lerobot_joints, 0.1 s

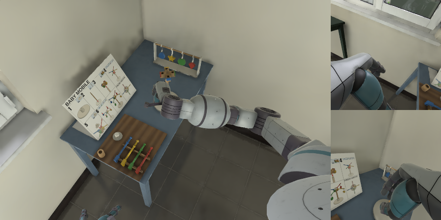R joints 50 38 -40 111 -1 -95 92, 753 -270 284, 39 0 -92, 59 -77 25, 16, tips 22 42 152, 33 78 154, 9 77 153. L joints 3 29 -1 135 13 -73 90, 547 262 223, 43 -54 -72, -63 -75 19, 119, tips 21 14 152, 30 -130 154, 6 -130 154. Torso joints 528. Base. Camera 248 224 1251, 36 -41 -84, -73 -68 2
{"right_j1.pos": 49.7, "right_j2.pos": 38.1, "right_j3.pos": -40.4, "right_j4.pos": 111.3, "right_j5.pos": -1.1, "right_j6.pos": -95.4, "right_j7.pos": 91.7, "right_grip.pos": 13, "right_thumb_x.pos": 21.9, "right_thumb_y.pos": 41.6, "right_thumb_z.pos": 151.6, "right_index_x.pos": 33.0, "right_index_y.pos": 78.4, "right_index_z.pos": 153.8, "right_middle_x.pos": 9.1, "right_middle_y.pos": 77.0, "right_middle_z.pos": 153.4, "left_j1.pos": 3.0, "left_j2.pos": 29.3, "left_j3.pos": -0.7, "left_j4.pos": 134.7, "left_j5.pos": 13.4, "left_j6.pos": -73.1, "left_j7.pos": 90.0, "left_grip.pos": 100, "left_thumb_x.pos": 21.4, "left_thumb_y.pos": 13.5, "left_thumb_z.pos": 151.9, "left_index_x.pos": 29.9, "left_index_y.pos": -129.6, "left_index_z.pos": 153.6, "left_middle_x.pos": 5.8, "left_middle_y.pos": -130.1, "left_middle_z.pos": 154.5, "t1.pos": 527.9, "forward.pos": 0.0, "left.pos": 0.0, "turn_left.pos": 0.0}

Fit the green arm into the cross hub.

{"right_j1.pos": 48.0, "right_j2.pos": 38.4, "right_j3.pos": -45.0, "right_j4.pos": 113.1, "right_j5.pos": -5.9, "right_j6.pos": -90.2, "right_j7.pos": 90.7, "right_grip.pos": 18, "right_thumb_x.pos": 20.9, "right_thumb_y.pos": 36.6, "right_thumb_z.pos": 153.6, "right_index_x.pos": 33.4, "right_index_y.pos": 78.8, "right_index_z.pos": 154.1, "right_middle_x.pos": 9.1, "right_middle_y.pos": 80.0, "right_middle_z.pos": 154.4, "left_j1.pos": 3.0, "left_j2.pos": 29.3, "left_j3.pos": -0.6, "left_j4.pos": 134.7, "left_j5.pos": 13.4, "left_j6.pos": -73.1, "left_j7.pos": 90.0, "left_grip.pos": 100, "left_thumb_x.pos": 21.3, "left_thumb_y.pos": 13.5, "left_thumb_z.pos": 151.9, "left_index_x.pos": 29.9, "left_index_y.pos": -129.6, "left_index_z.pos": 153.6, "left_middle_x.pos": 5.8, "left_middle_y.pos": -130.1, "left_middle_z.pos": 154.5, "t1.pos": 527.8, "forward.pos": 0.0, "left.pos": 0.0, "turn_left.pos": 0.0}
